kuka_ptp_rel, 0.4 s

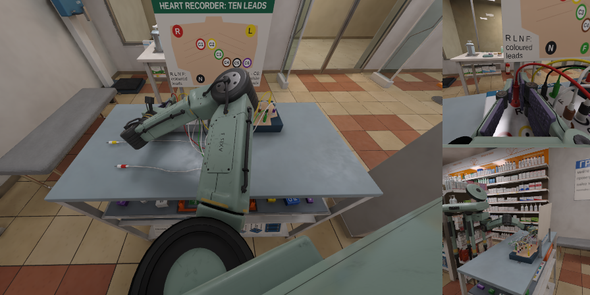R joints 36 111 -113 114 23 -102 -61, 857 -26 969, 81 -58 -7, -58 -81 2, 10. Torso joints 618. Base. Camera 228 -28 1344, 60 -23 -76, -36 -93 0

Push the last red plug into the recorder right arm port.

PTP_REL {A1 0.62, A2 -0.66, A3 1.60, A4 -0.44, A5 2.87, A6 1.49, A7 -1.21}
GRIP(0.0)
